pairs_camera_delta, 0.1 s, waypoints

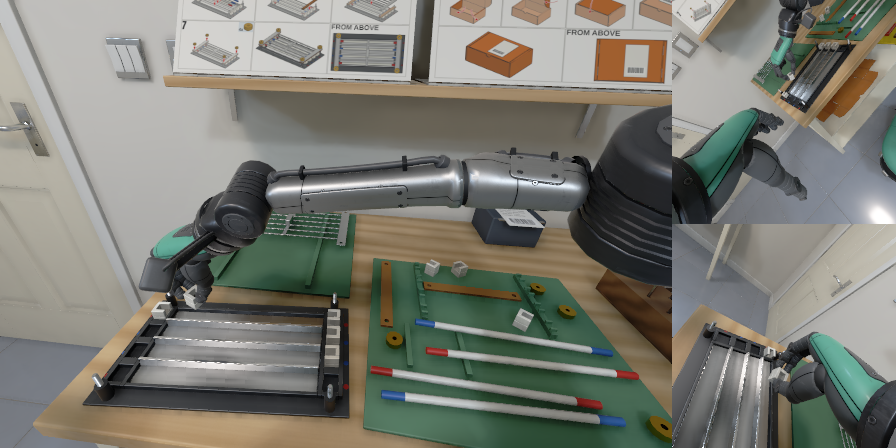R -213 101 417, -13 78 61, -92 -32 22, 13, tips 15 32 124, 23 61 125, 6 60 125, -10 42 56, -22 42 51. L -408 128 126, -4 87 49, -41 43 -80, 96, tips 15 12 123, 21 -106 124, 4 -106 125, -13 -107 122, -28 -104 102. Base. Head -6 14. Camera 1196, 3 -87 -49

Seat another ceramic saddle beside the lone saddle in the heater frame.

R: position x=-33 y=+6 z=-9 rotation rx=+1.1 ry=-6.0 rz=-3.0 grip=-13 thumb thumb_x=+0 thumb_y=+8 thumb_z=-2 index index_x=-1 index_y=-3 index_z=-1 middle middle_x=+1 middle_y=-4 middle_z=-1 ring ring_x=+0 ring_y=+0 ring_z=+0 little little_x=+1 little_y=-1 little_z=+0 | L: position x=+0 y=+0 z=+0 rotation rx=+0.3 ry=-0.1 rz=+0.1 | base forward=+0 left=+0 turn_left=+0.0 | head pan=+0.3 tilt=-0.2
